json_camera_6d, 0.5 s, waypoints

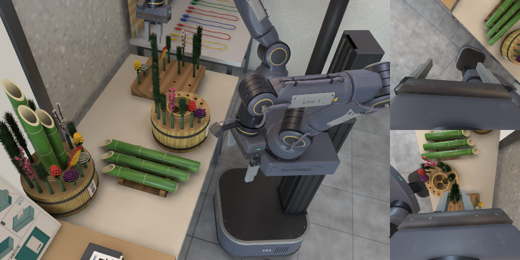R -146 -322 1206, -8 78 62, -96 -23 17, 29. L 118 76 892, -6 68 73, -31 -71 63, 110. Base. Camera 1142, 3 -67 -74
{"right": {"position": [-0.146, -0.322, 1.206], "rotation": [-0.279, 0.579, -0.766, -0.957, -0.235, 0.171], "gripper": 0.029}, "left": {"position": [0.118, 0.076, 0.892], "rotation": [-0.950, 0.185, -0.253, -0.307, -0.713, 0.630], "gripper": 0.110}, "base": [0.000, 0.000, 0.000]}

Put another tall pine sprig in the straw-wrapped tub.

{"right": {"position": [-0.147, -0.288, 1.246], "rotation": [-0.279, 0.579, -0.766, -0.957, -0.235, 0.171], "gripper": 0.026}, "left": {"position": [0.118, 0.076, 0.892], "rotation": [-0.950, 0.185, -0.253, -0.307, -0.713, 0.630], "gripper": 0.110}, "base": [0.000, 0.000, 0.000]}
